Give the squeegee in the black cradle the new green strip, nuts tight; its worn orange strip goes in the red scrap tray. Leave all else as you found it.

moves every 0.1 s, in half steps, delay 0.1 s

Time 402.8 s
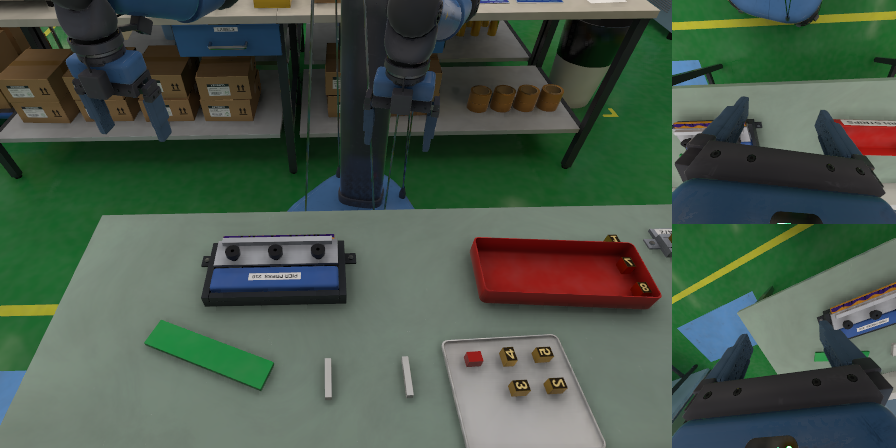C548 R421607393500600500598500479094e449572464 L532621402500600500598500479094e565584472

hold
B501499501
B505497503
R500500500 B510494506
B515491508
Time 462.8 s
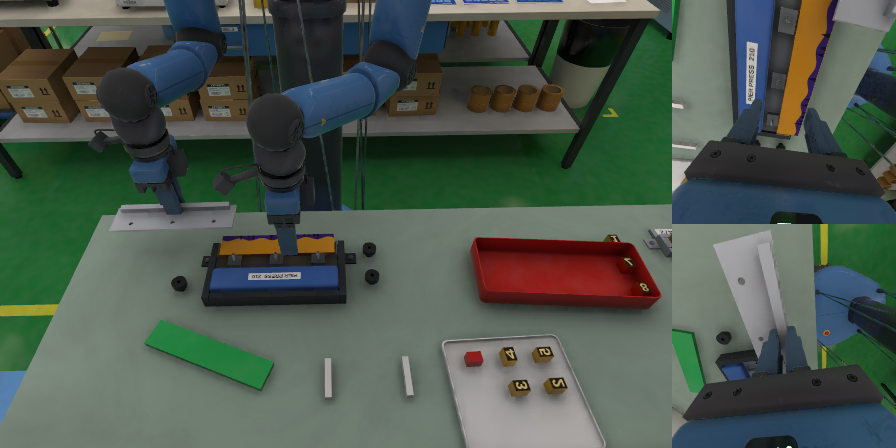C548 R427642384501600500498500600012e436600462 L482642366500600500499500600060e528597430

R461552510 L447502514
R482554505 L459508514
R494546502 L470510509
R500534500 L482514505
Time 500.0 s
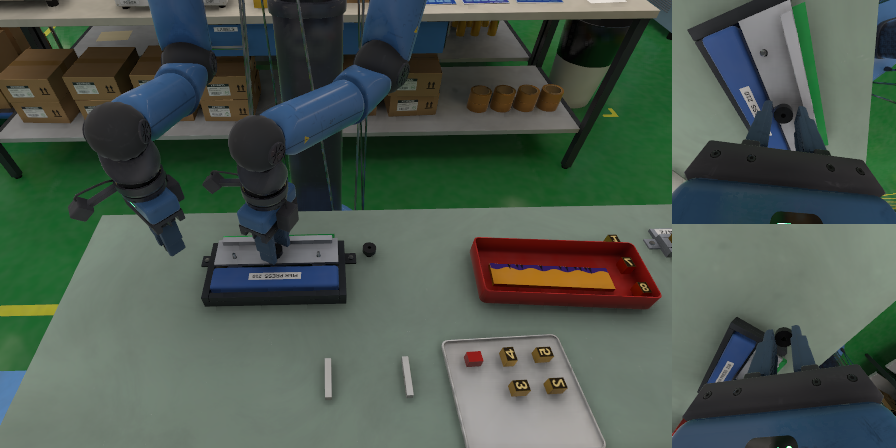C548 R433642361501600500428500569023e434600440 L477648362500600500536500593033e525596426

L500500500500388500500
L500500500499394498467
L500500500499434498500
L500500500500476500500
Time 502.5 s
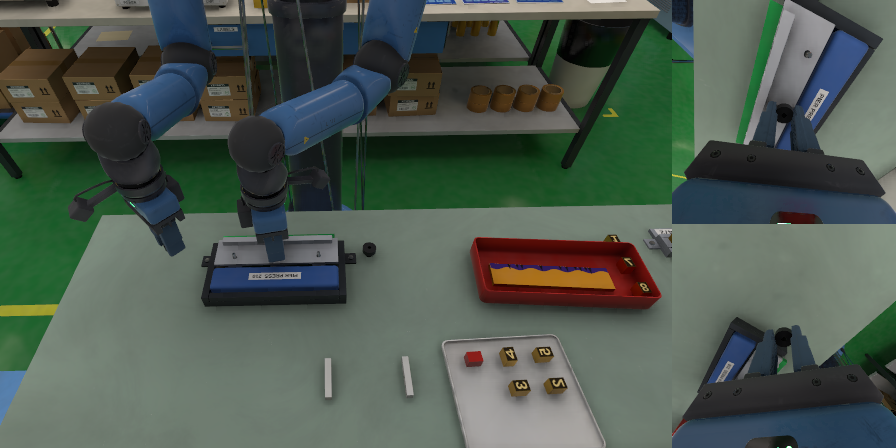C548 R433642361501600500428500569023e434600440 L477648362500600500498500400023e525596426

L501500502500620500500
L501500502500618500500
L501500502500618500500
L501500502500612500510
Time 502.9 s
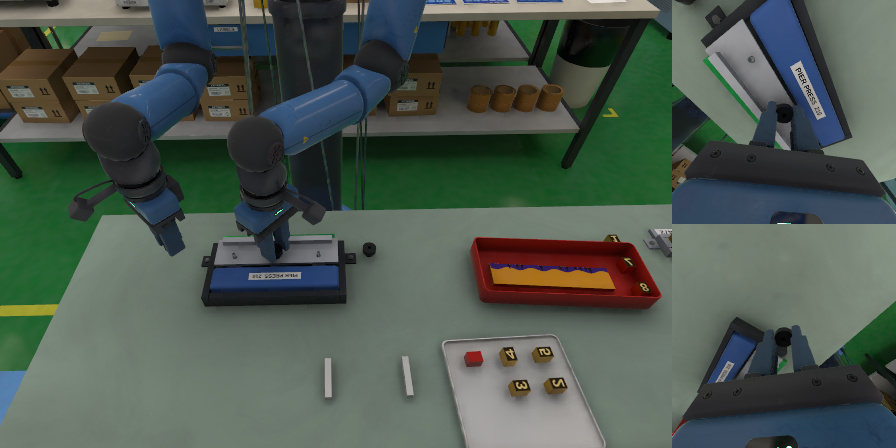C548 R433642361501600500428500569023e434600440 L477648362500600500421500439023e524596426

L501500502500570500500
hold
hold
L500498500500492500500
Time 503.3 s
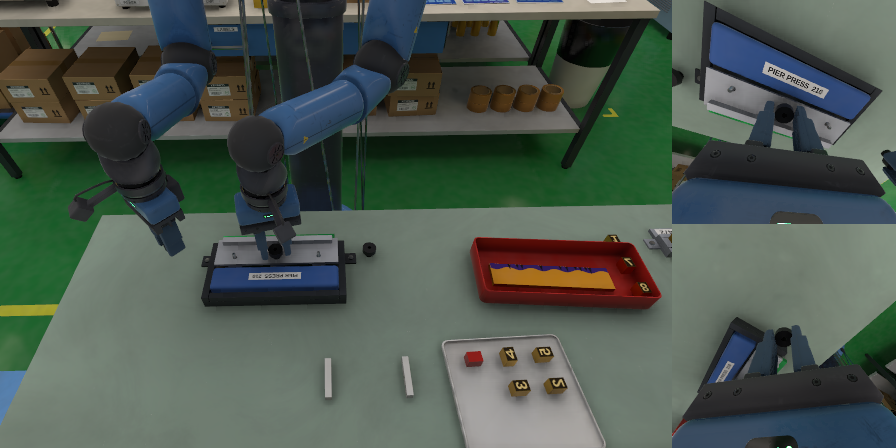C548 R433642361501600500428500569023e434600440 L477648362500600500403500477033e525596426

L500498500500452500500
L499500498500410500500
L500500500500390500500
L500498500500388500500
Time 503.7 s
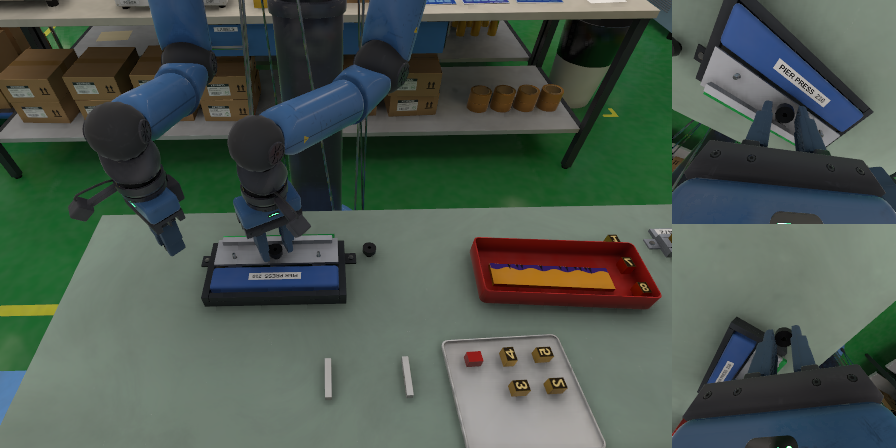C548 R433642361501600500428500569023e434600440 L477648362500600500423500437033e525596426

L500500500500388500500
L500500500500388500500
L500500500500386500500
L500498500500386500500
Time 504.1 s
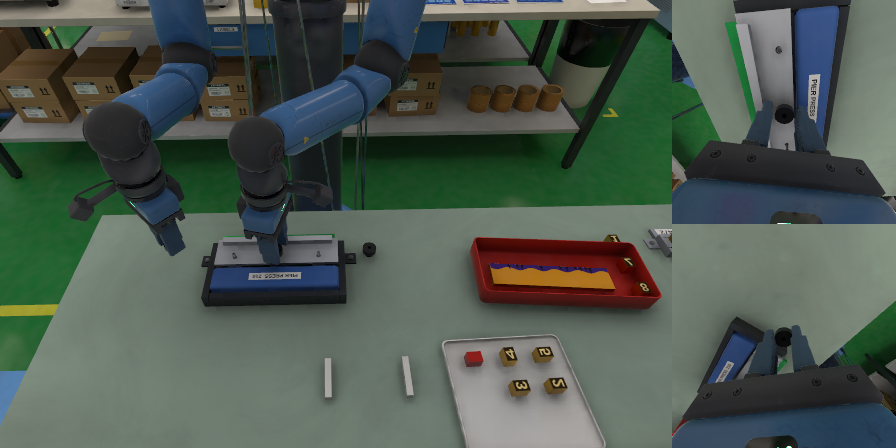C548 R433642361501600500428500569023e434600440 L477648362500600500497500400033e525596426

L500500500500388500500
L501500502500388500500
L501500502500386500500
L500498500500386500500
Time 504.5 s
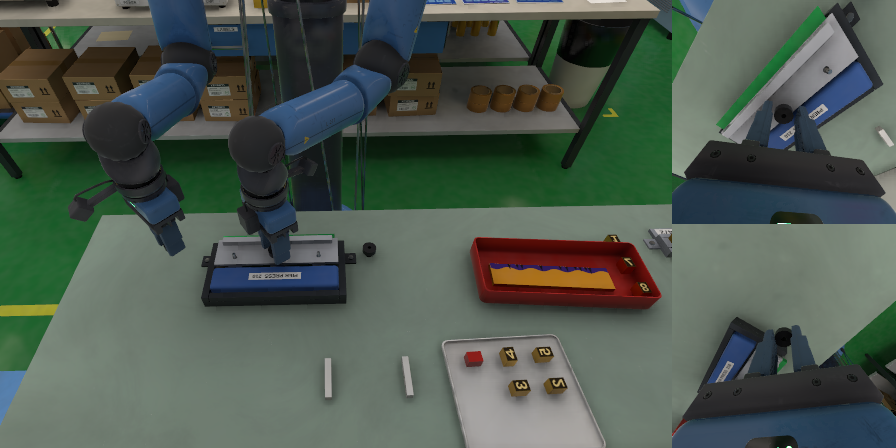C548 R433642361501600500428500569023e434600440 L477648362500600500573500432033e525596426

L498498501500386500500
L498500501500388500500
L500500500500388500500
L500500500500388500500
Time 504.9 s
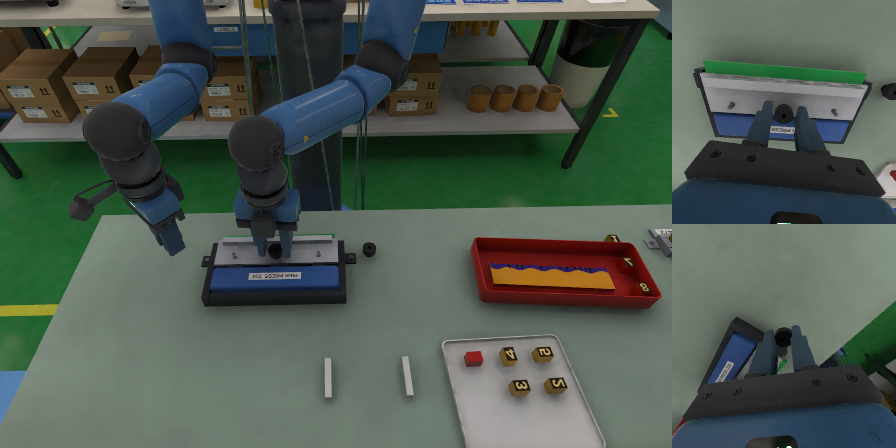C548 R433642361501600500428500569023e434600440 L477648362500600500600500501033e525596426

L500500500500386500500
L500500500500386500500
L500498500500386500500
L500498500498388501500
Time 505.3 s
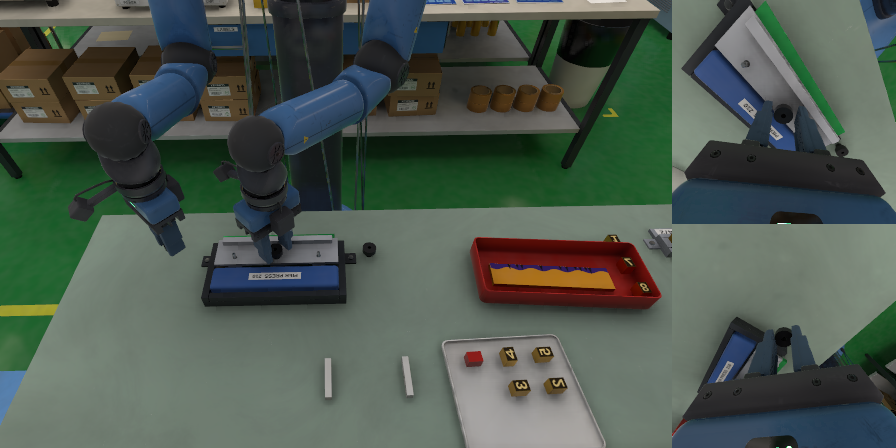C548 R433642361501600500428500569023e434600440 L477648362500600500556500583033e525596426

L500500500498388501500
L500500500500394500467
L500500500500434500500
L500500500500476500500
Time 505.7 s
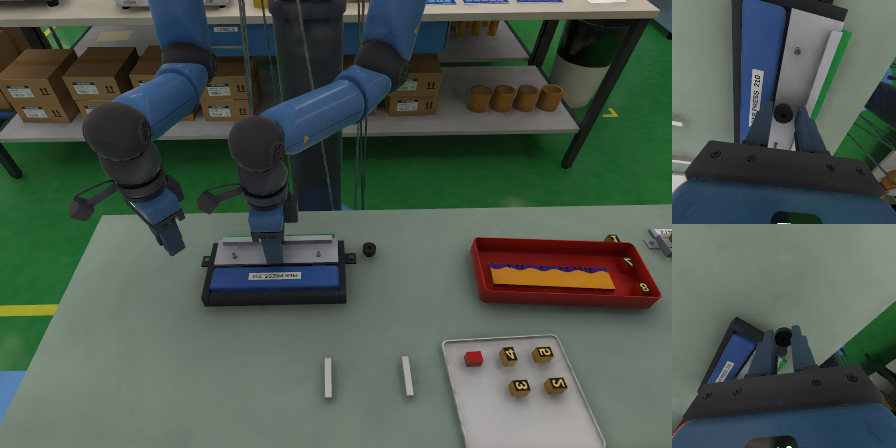C548 R433642362501600500428500569023e434600440 L477648362500600500481500598033e525596426

hold
hold
L501498502
hold
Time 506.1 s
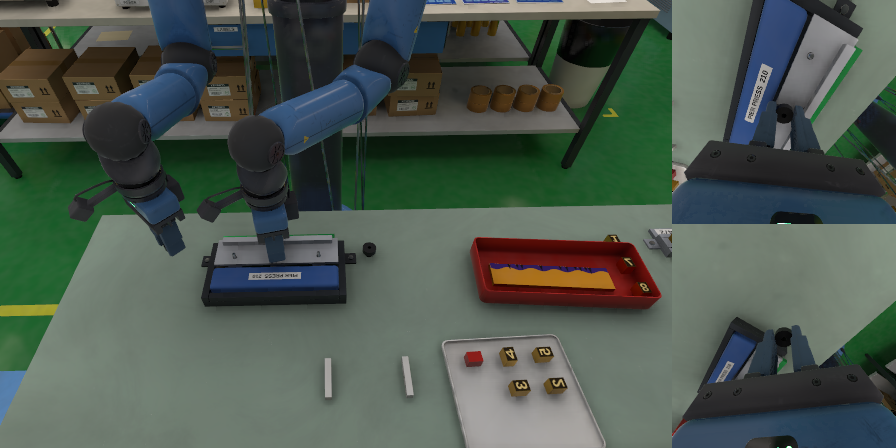C548 R433642361501600500428500569023e434600440 L477648362500600500477500597023e525596426

hold
L501498502500550500500
L501498502500600500500
L501498502500618500500
L501498502500618500500
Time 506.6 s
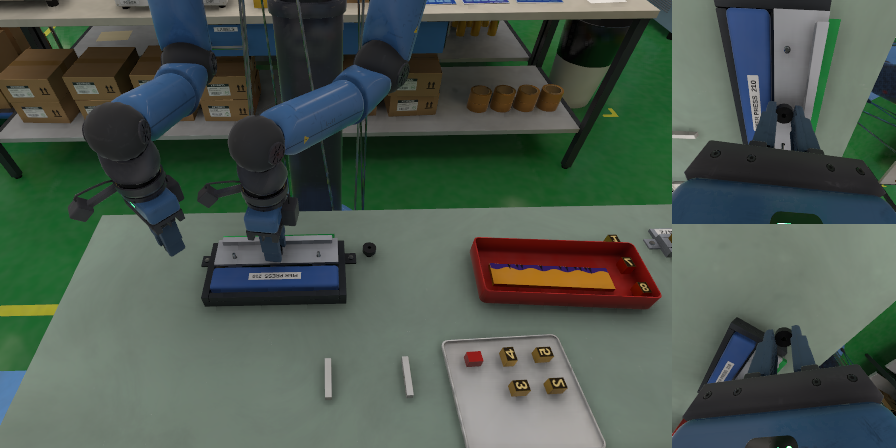C548 R433642361501600500428500569023e434600440 L477648362500600500524500597023e525596426

L501498502500618500500
L501498502500618500500
L501498502500620500500
L501498502500620500500
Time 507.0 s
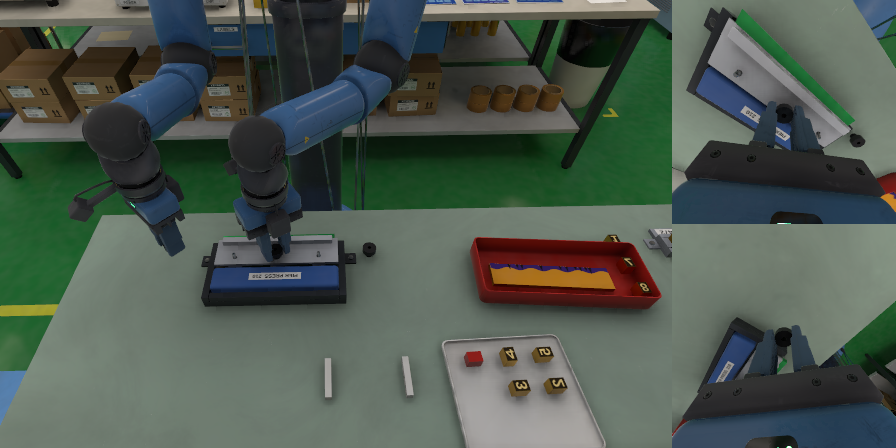C548 R433642361501600500428500569023e434600440 L477648362499600500595501531023e525596426

L501498502500618500500
L501498502500618500500
L501498502500618500500
L501498502499620498500
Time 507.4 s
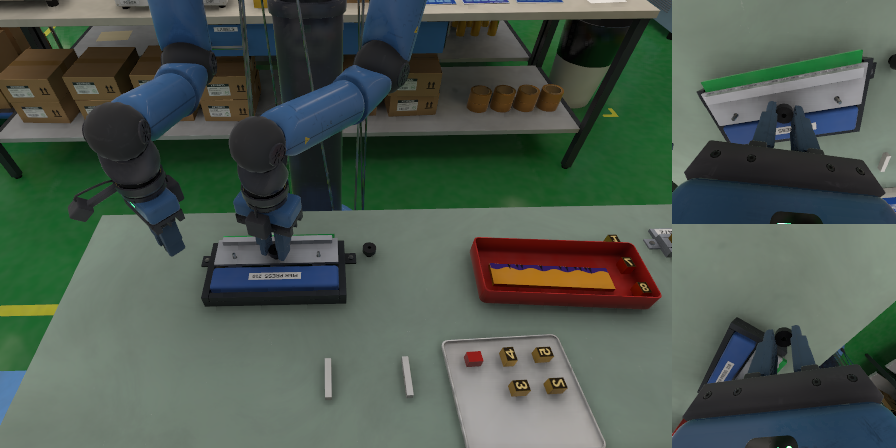C548 R433642361501600500428500569023e434600440 L477649362499600500589501455023e525596426

L501498502499620498500
L501498502499618498500
L501498502499618498500
L501498502499620498500
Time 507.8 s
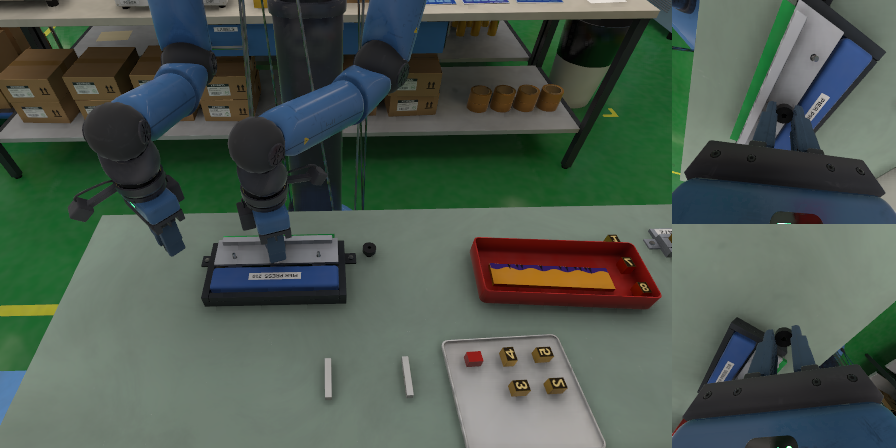C548 R433642361501600500428500569023e434600440 L477649362500600501509501400023e525596426

L501498502500620500500
L501498502500618500500
L501498502500618500500
L501498502500620500500
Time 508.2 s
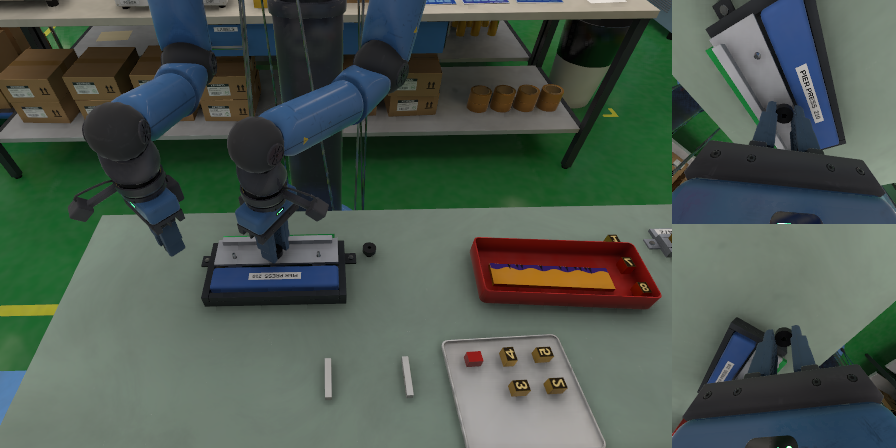C548 R433642361501600500428500569023e434600440 L477649362500600500428501431023e524596426

L501498502500620500500
L501498502498610501510
L501498502498568501500
L501498502500524500500
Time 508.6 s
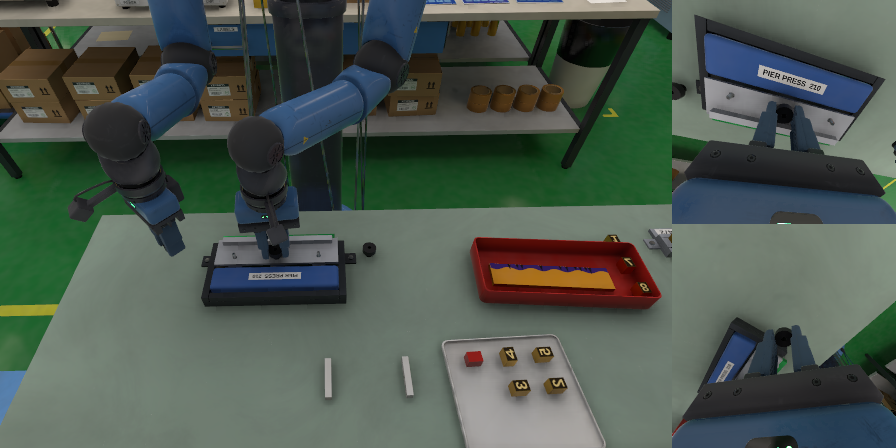C548 R433642361501600500428500569023e434600440 L477649362500600500400500498023e525596426

hold
hold
hold
L500500500500492500500
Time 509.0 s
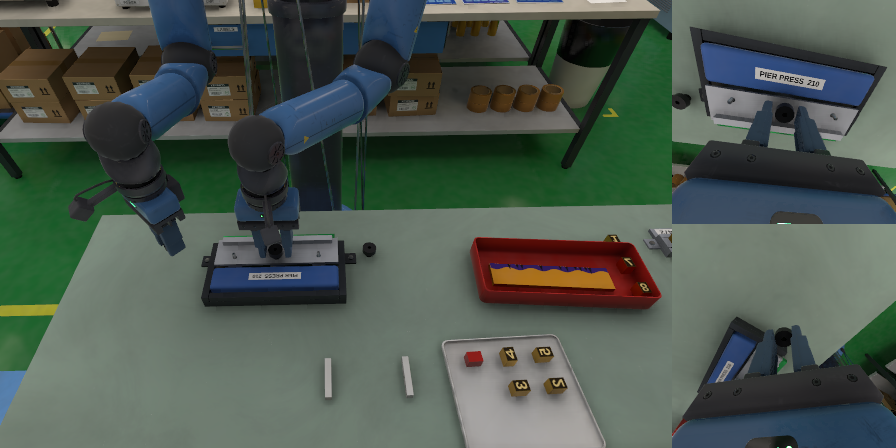C548 R433642362501600500428500569023e434600440 L477648362500600500400500500033e525596426

L500500500500452500500
L500500500500410500500
L500500500500390500500
L500500500500388500500
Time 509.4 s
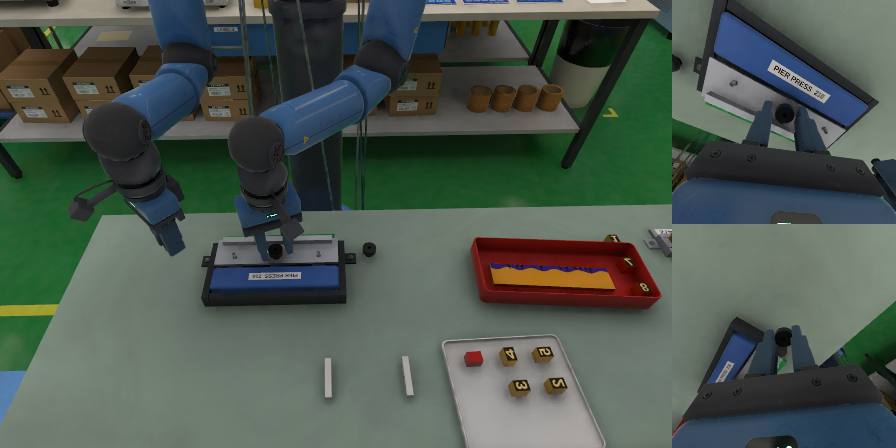C548 R433642361501600500428500569023e434600440 L477649362500600500410500456033e525596426

L500498500500388500500
L500498500500386500500
L500500500500386500500
L500500500500388500500
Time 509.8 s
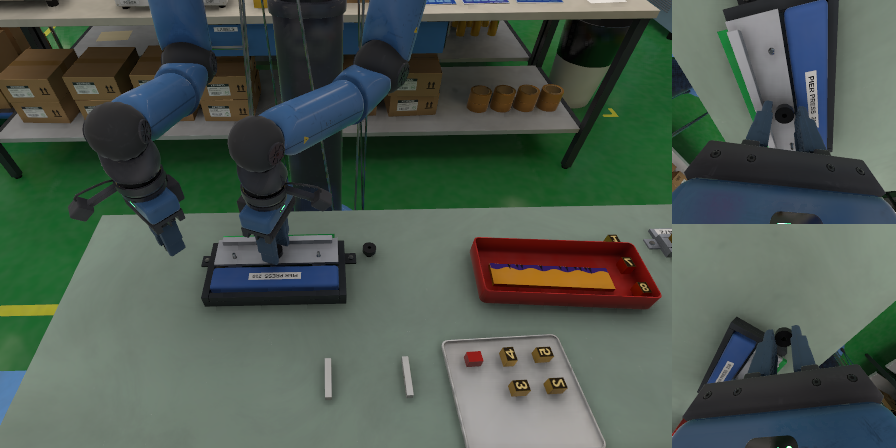C548 R433642361501600500428500569023e434600440 L477648362500600500475500403033e525596426

L500500500500388500500
L500500500500388500500
L498500501500386500500
L498498501500386500500
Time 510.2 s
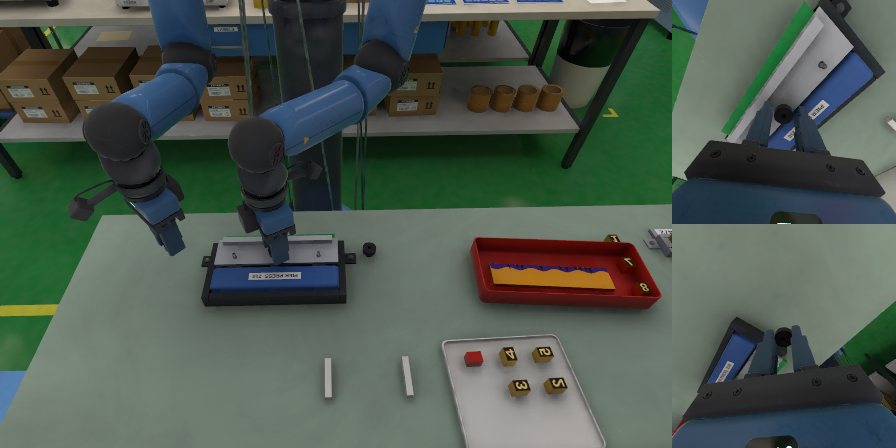C548 R433642361501600500428500569023e434600440 L477649362500600500565500424033e525596426

L500498500500388500500
L500500500500386500500
L500500500500386500500
L501500502500388500500
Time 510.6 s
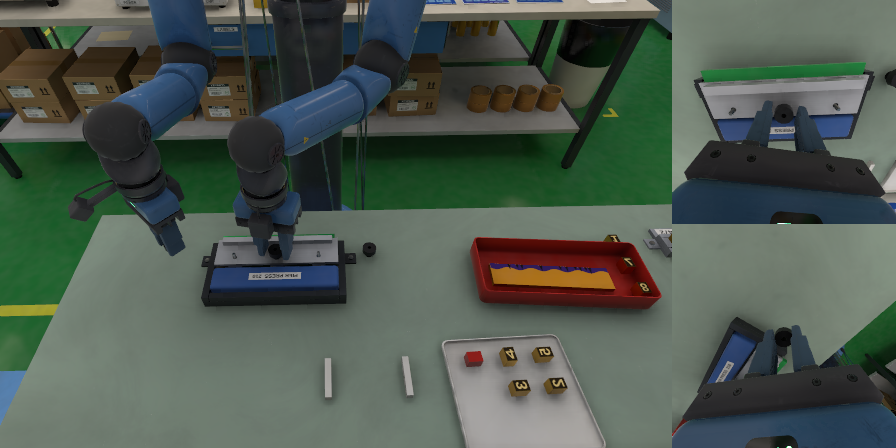C548 R433642361501600500428500569023e434600440 L477649362500600500599500489033e525596426

L501498502500388500500
L500500500500386500500
L500500500498386501500
L500500500498388501500
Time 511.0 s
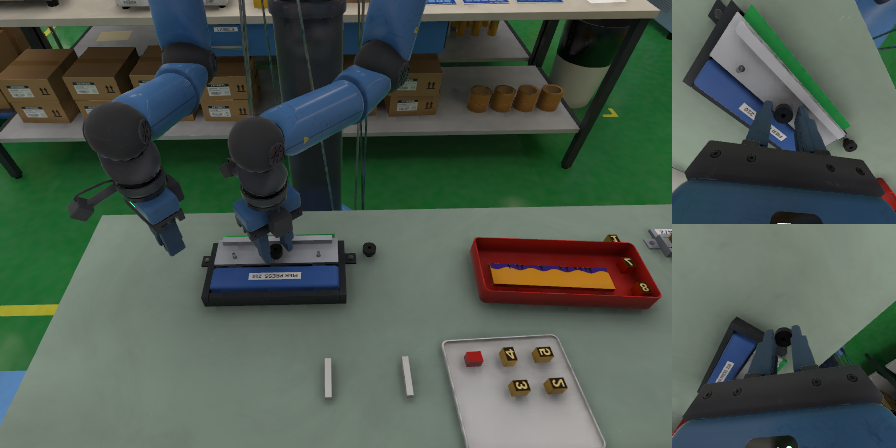C548 R433642361501600500428500569023e434600440 L477649362500600500573500568033e525596426

L500500500500388500500
L500498500500394500467
L500498500500434500500
hold
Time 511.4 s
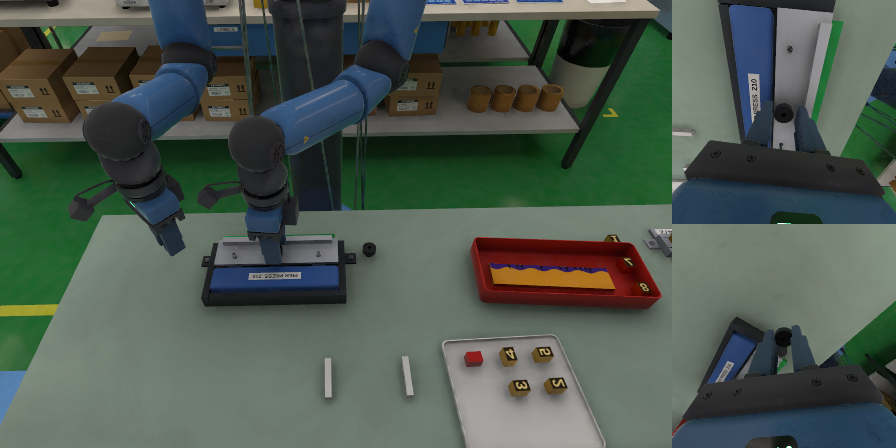C548 R433642361501600500428500569023e434600440 L477648362500600500501500600029e525596426

L500500500500496500500
hold
hold
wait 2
L501500502500550500500
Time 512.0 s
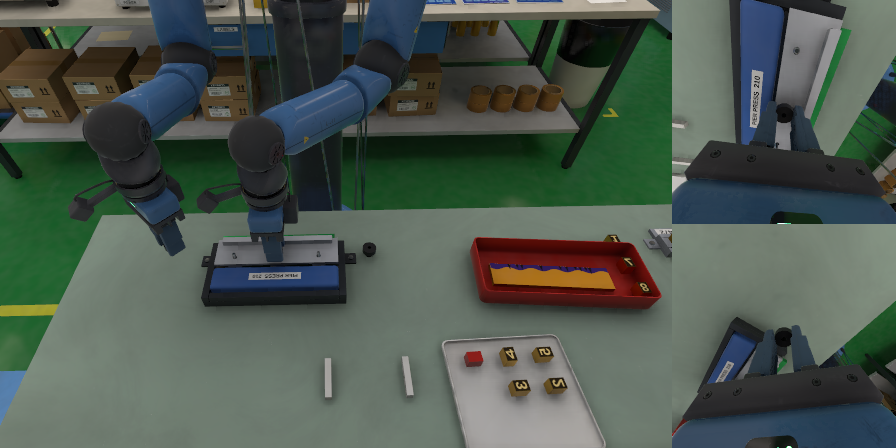C548 R433642361501600500428500569023e434600440 L477648362500600500499500600023e525596426

L501500502500598500500
L501500502500614500500
L501500502500616500500
L501500502500616500500
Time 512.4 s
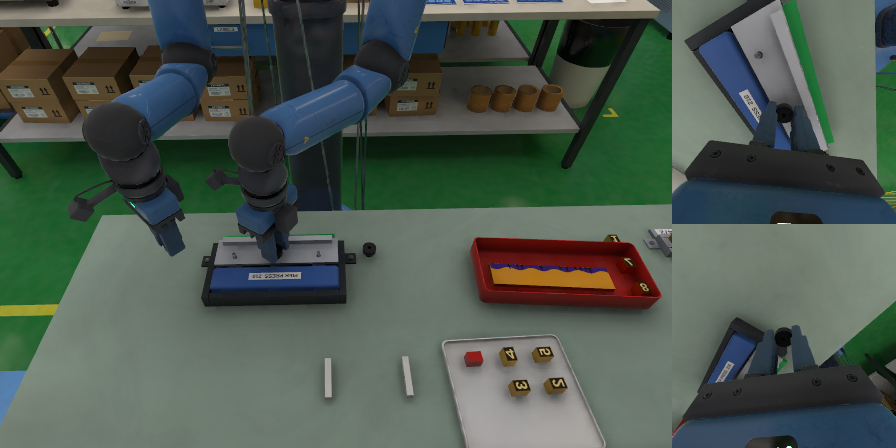C548 R433642361501600500428500569023e434600440 L477648362500600500571500570023e525596426

L501500502500616500500
L501500502500616500500
L501500502500616500500
L501500502500616500500
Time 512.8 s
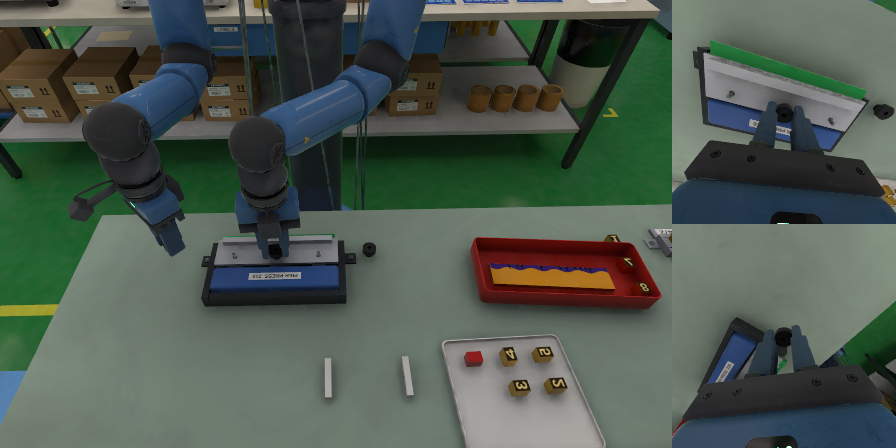C548 R433642361501600500428500569023e434600440 L477649362500600500600500501023e525596426

L501500502500616500500
L501500502500616500500
L501500502499616498500
L501500502499616498500
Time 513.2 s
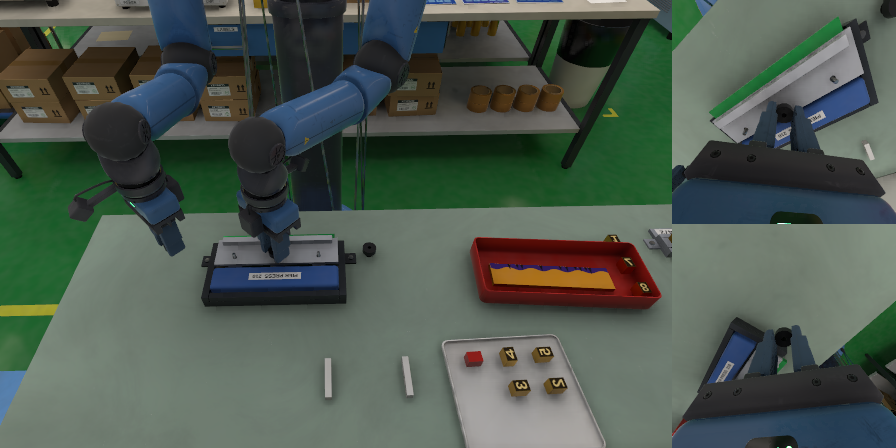C548 R433642361501600500428500569023e434600440 L477649362500600501556501417023e525596426

L501500502499616498500
L501500502499616498500
L501500502500618500500
L501500502500616500500
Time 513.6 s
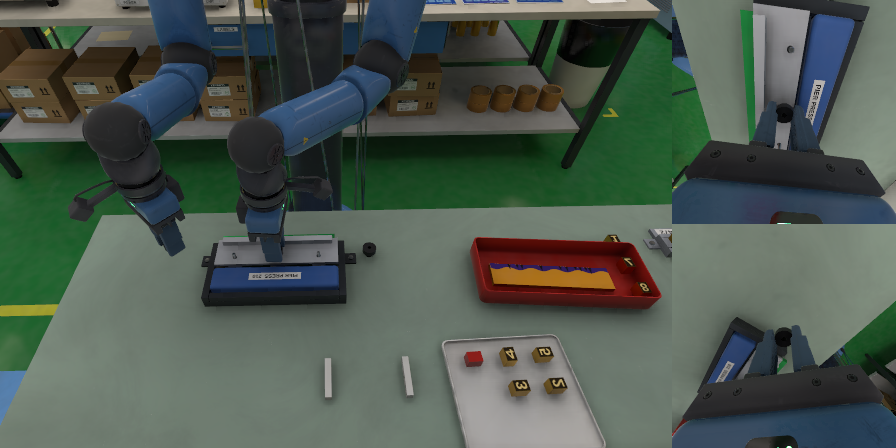C548 R433642361501600500428500569023e434600440 L477649362500600501471501404023e524596426

L501500502500616500500
L501500502500616500500
L501500502500616500500
L501500502500618500500
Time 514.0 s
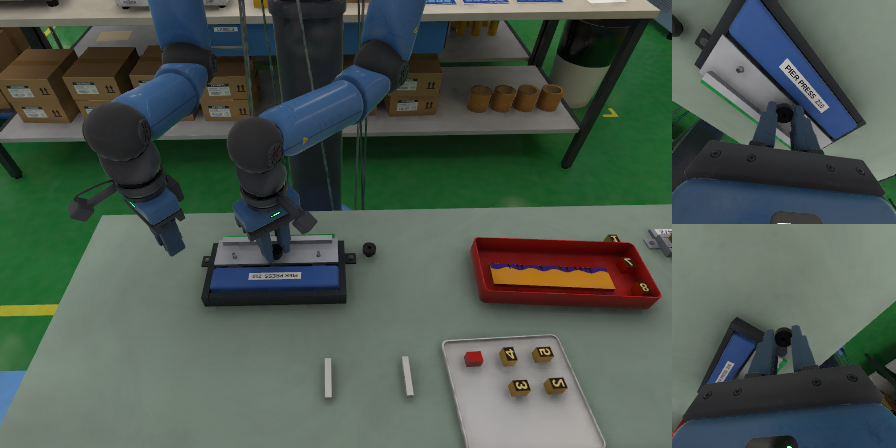C548 R433642361501600500428500569023e434600440 L477649362500600500408501460023e524596426

L501500502500610500500
L501500502500570500500
L501500502500528500500
L501500502500510500500
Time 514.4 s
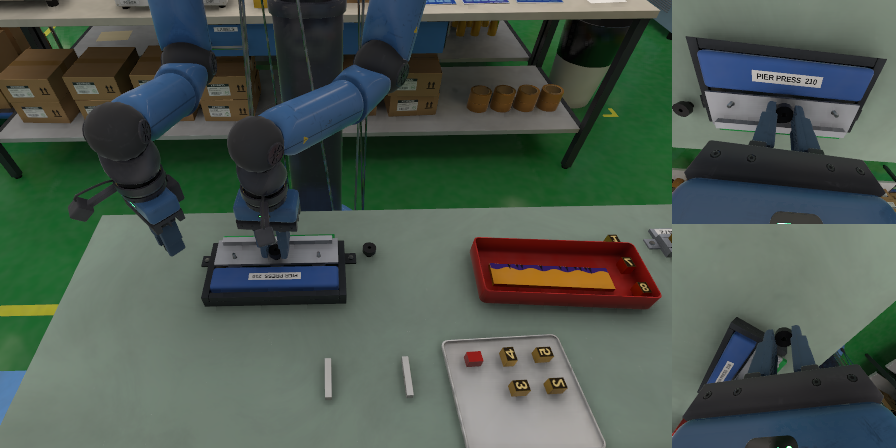C548 R433642361501600500428500569023e434600440 L477649362500600500400500509023e525596426

hold
hold
L501500502500504500517
hold
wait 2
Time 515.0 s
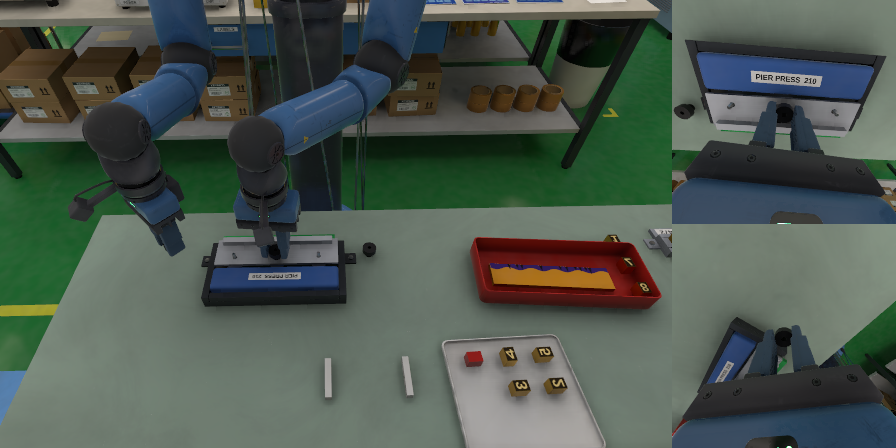C548 R433642361501600500428500569023e434600440 L477649362500600500401500510023e525596426

hold
hold
L499498498500498500500
L499488498500482500500
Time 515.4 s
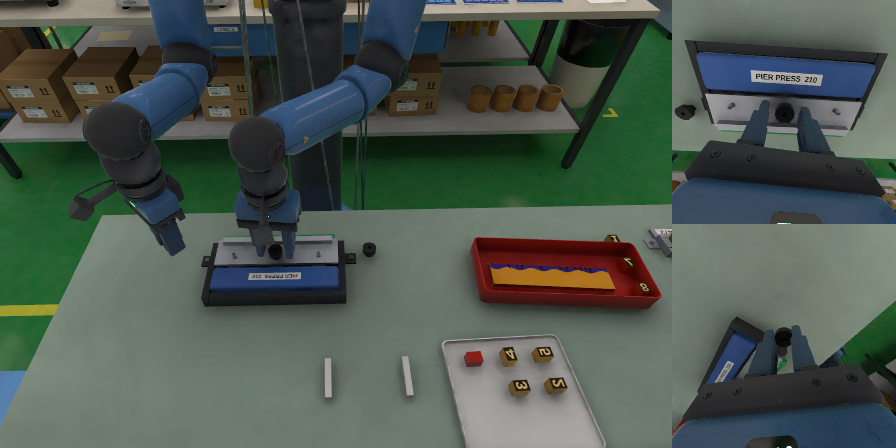C548 R433642362501600500428500569023e434600440 L477649362500600500401500512040e525596426

L503478501500460500500
L511472502500428500500
L523476506500402500500
L540484509500392500500
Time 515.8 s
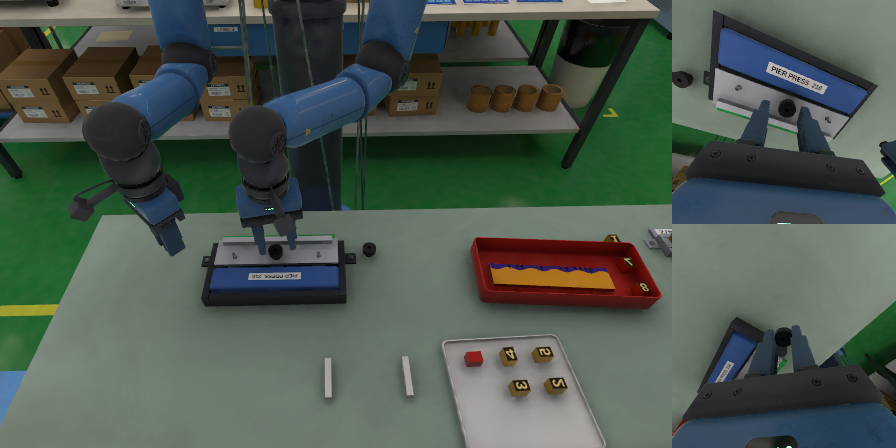C548 R433642361501600500428500569023e434600440 L479644363500600500408500461040e526596427

L553492510500390500500
L562496513500388500500
L565498514500388500500
L568500514502390499500
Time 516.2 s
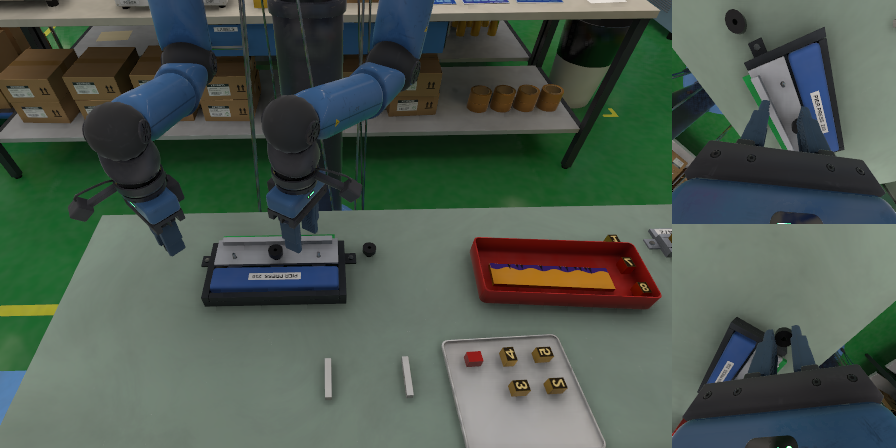C548 R433642361501600500428500569023e434600440 L492642365500600500468500405040e532599433

L568500514502390499500
L568500514500390500500
L567502513500390500500
L564504512500390500500
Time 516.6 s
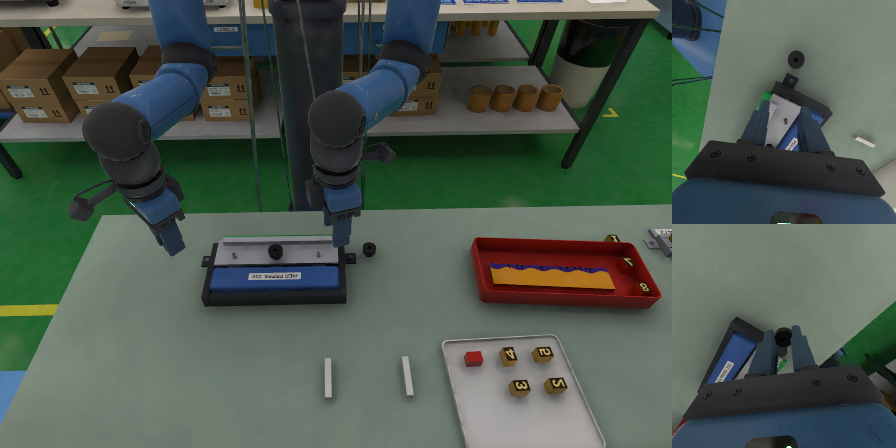C548 R433642361501600500428500569023e434600440 L507643368500600500549500413040e538600440

L559510513500390500500
L546520510502390499500
L532530507502394499500
L519532504499416498500
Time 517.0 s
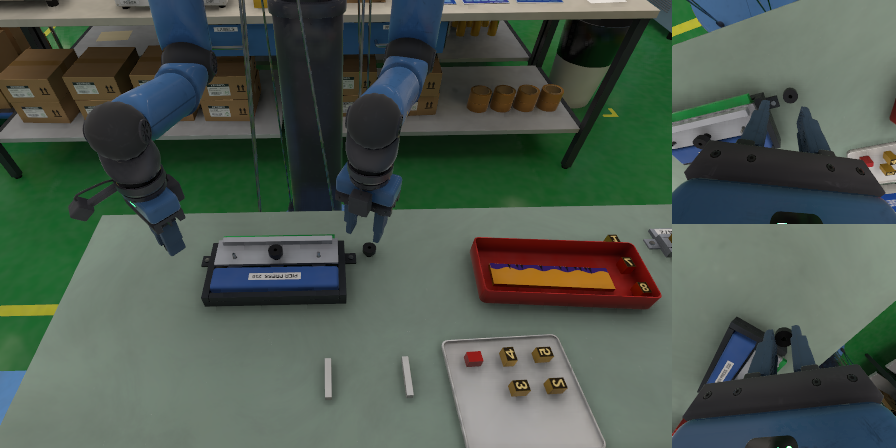C548 R433642362501600500428500569023e434600440 L517646370499600501595501467040e541600444

L508530502499446498500
L503524501500474500500
L501518502
L500510500500498500500
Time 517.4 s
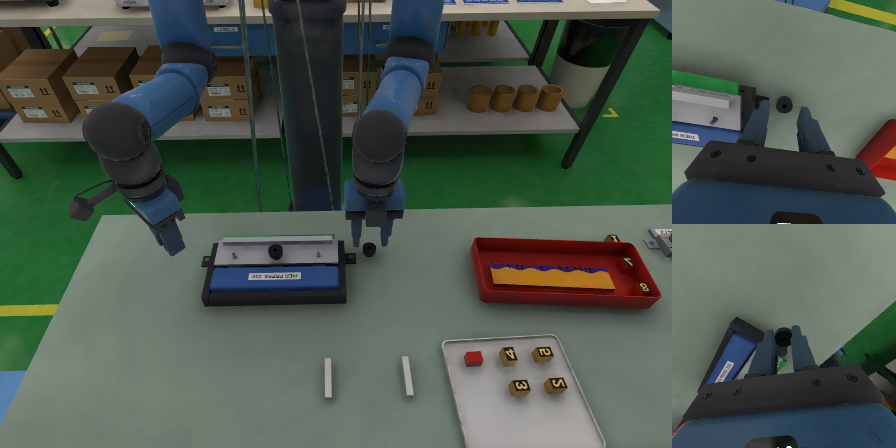C548 R433642361501600500428500569023e434600440 L519652370500600500600500502040e541601447

L500504500
hold
hold
L500510500
L500518500
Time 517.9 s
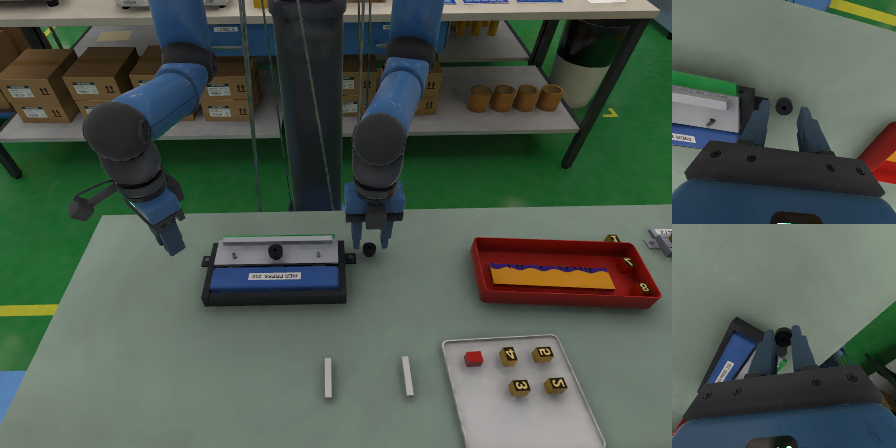C548 R433642361501600500428500569023e434600440 L519653370500600500600500503040e541601447

L500522500
L500520500
L500512500
hold
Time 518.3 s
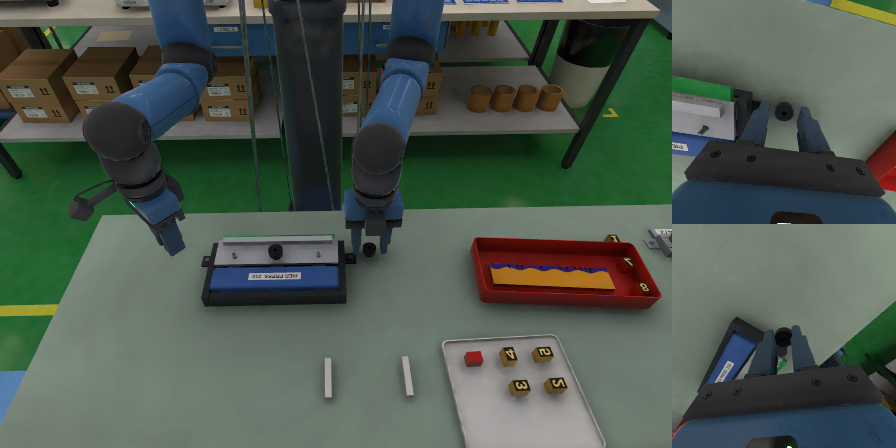C548 R433642361501600500428500569023e434600440 L519657370500600500600500503040e541601447

hold
L500500500500500500460
hold
hold
hold
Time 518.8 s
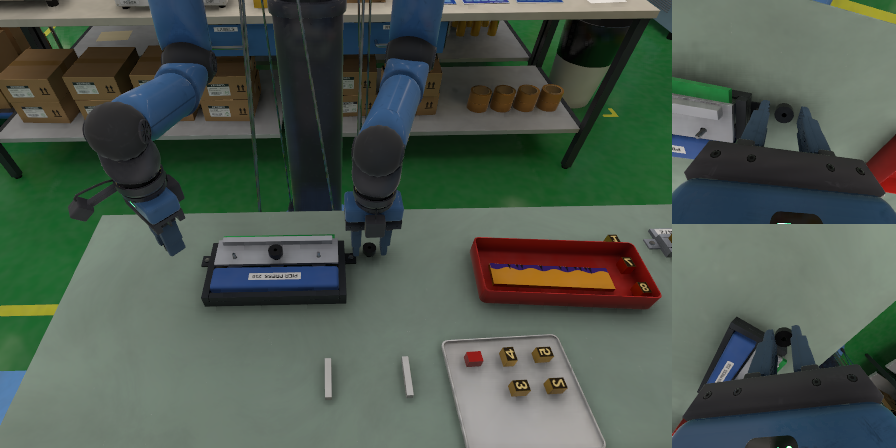C548 R433642361501600500428500569023e434600440 L519658370500600500600500503026e541601447

hold
hold
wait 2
R500496500 L500496500
R500494500501500502500 L500494500
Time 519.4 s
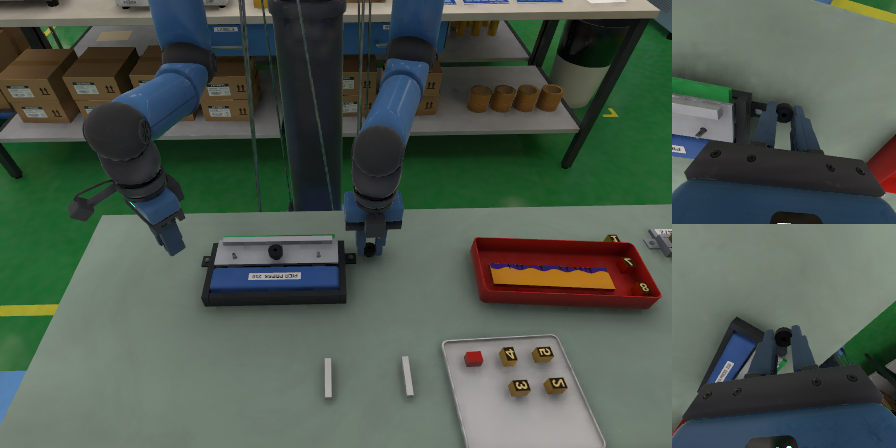C548 R433642361501600500428500569023e434600440 L519658370500600500600500503023e541601447

R506494501 L500488500
R511496502 L500484500500498500500
R517498500500496500500 L500476500500484500500
R523498501500492500500 L498468501500462500500
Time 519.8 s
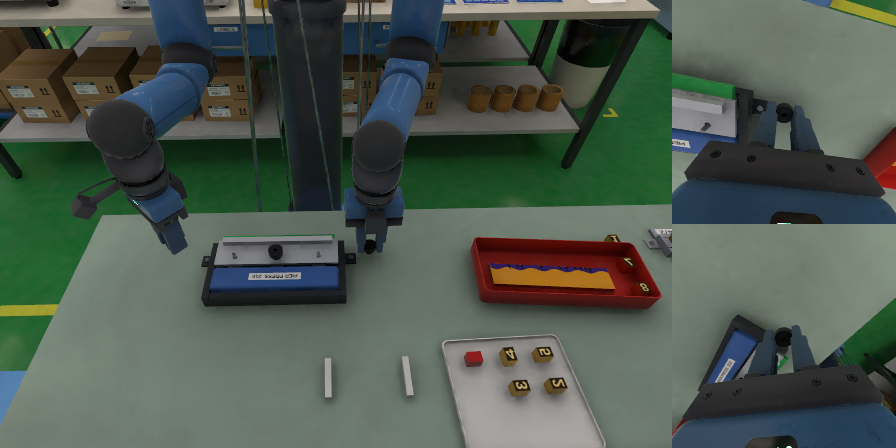C548 R435641362500600500428500569023e434600439 L519655370500600500600500505023e541601447

R527498501500486500500 L494460499500432500500
R530500501500480500500 L491456497500406500500
R534500501499472498500 L484458494500394500500
R537500501499468498500 L476464492500392500500
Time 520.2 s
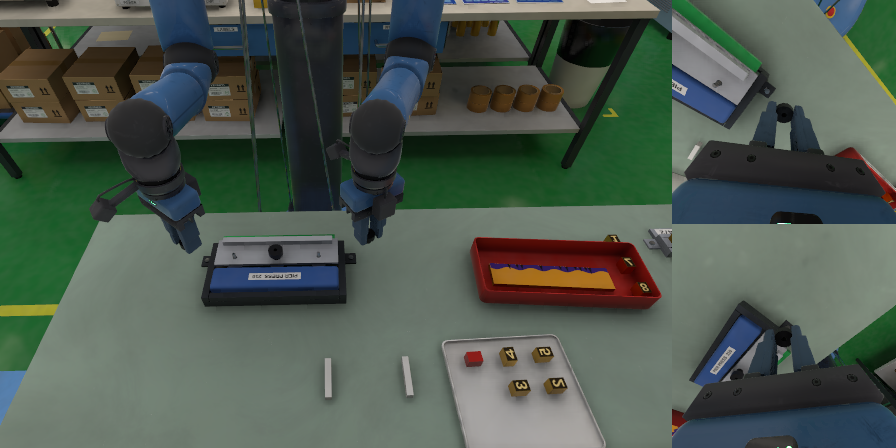C548 R442641362500600500418500557023e435600439 L517645369500600500575500566023e541600445

R540500502500464500500 L469472490500390500500
R539498500500462500500 L462484487500390500500
R534498501500464500500 L455492484500390500500
R530500501500466500500 L453498484500392500500
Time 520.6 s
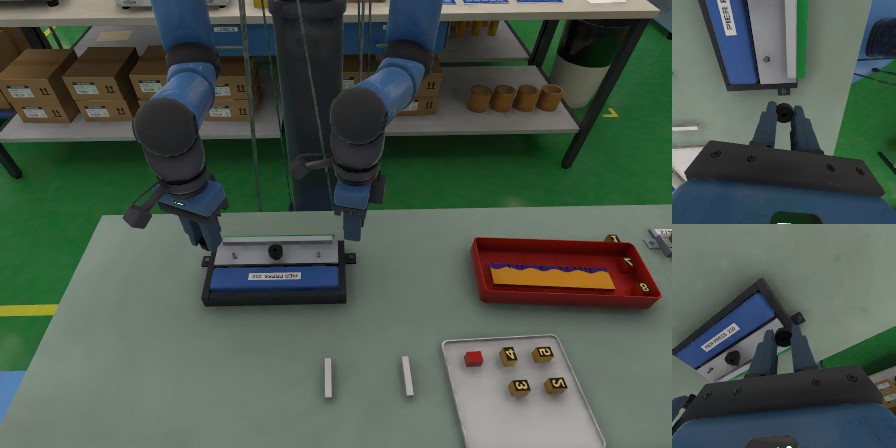C548 R450641362499600500405499532023e437600439 L509641367501600500502500600023e538600439

R526502499502470499500 L454500485500392500500
R522502500501476497500 L461500488498396501500
R520502501499484498500 L466500489498418501500
R518502502500490500500 L472502490501446502500
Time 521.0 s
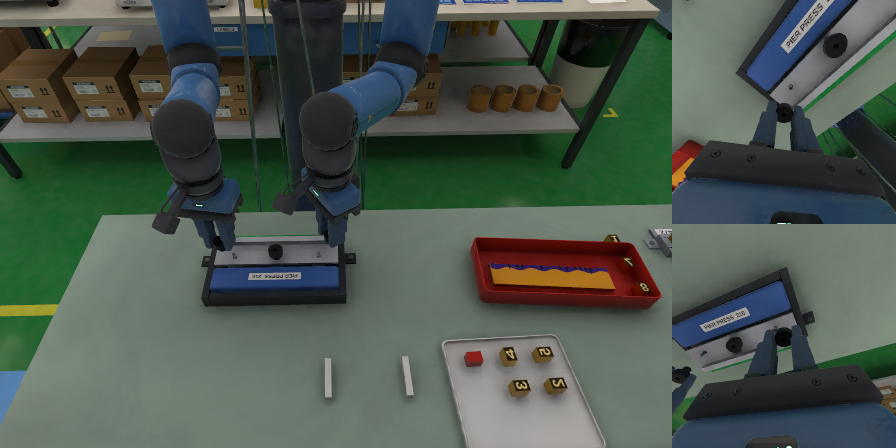C548 R455642362500600500401500515023e437600438 L501641364501600500439501579023e535599435

R516504502 L478506493501474502500
R512506499500498500500 L482508495
R507508500 L488508496
R503506501 L494508499
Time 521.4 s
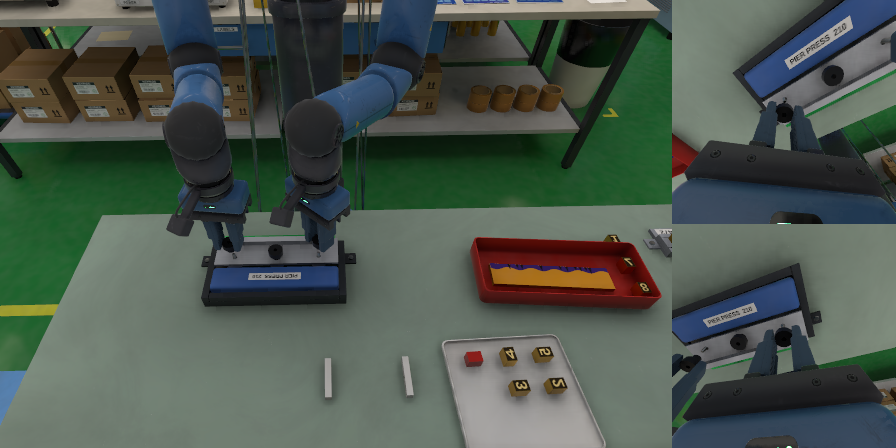C548 R458643362500600500401500511023e438600438 L496643363500600500426500568023e533598432

R500504500 L498506501
R500502500 L500504500
hold
hold
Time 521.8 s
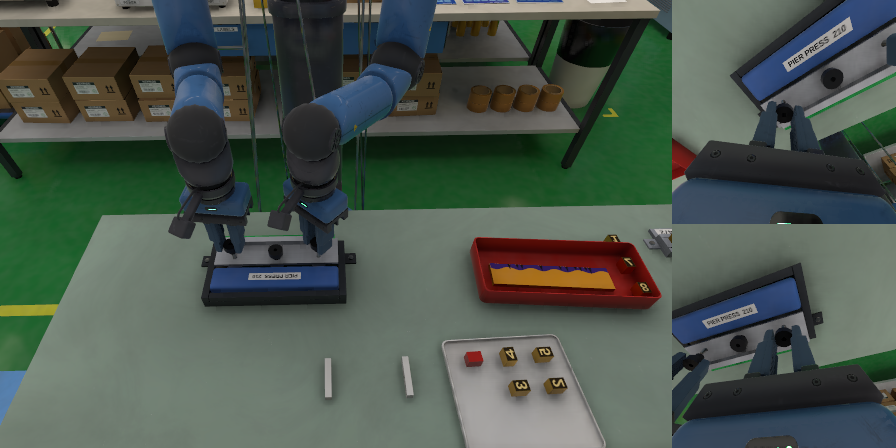C548 R458644362500600500401500511023e438600438 L496644362500600500426500568023e533598432

hold
R498504501 L500502500
R501508502 L502506499497498499500
R501510502 L502508499
R500508500 L500508500500500500500
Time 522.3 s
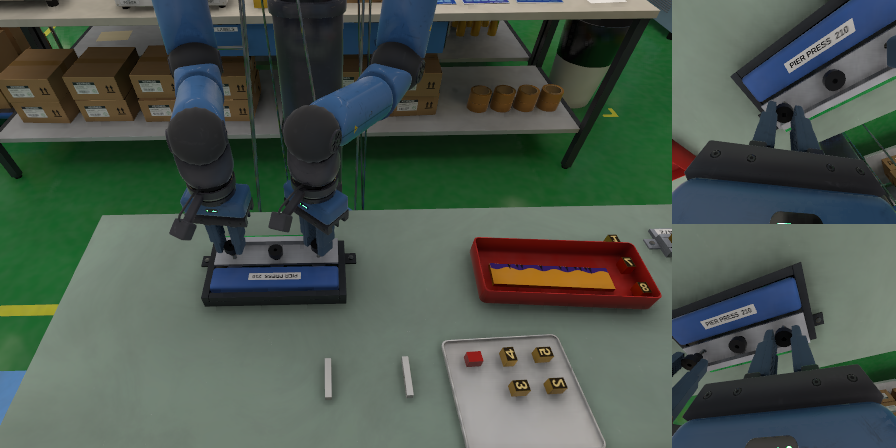C548 R458645362500600500401500511023e438600438 L496645362500600499426501567023e533599432

R500508500 L500508500
R500508500 L500508500
R500506500 L500506500
hold
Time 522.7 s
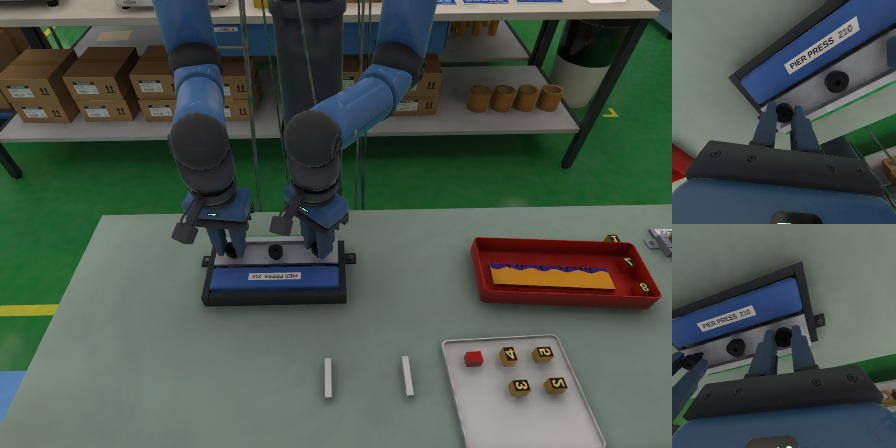C548 R458647362500600500401500511023e438600438 L496647362500600500426500567023e533599432

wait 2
R500502500 L501502502
R500506500498508501500 L501506502500508500500
R500506500498550501500 L500506500500550500500
R498504501500594500500 L500502500500594500500
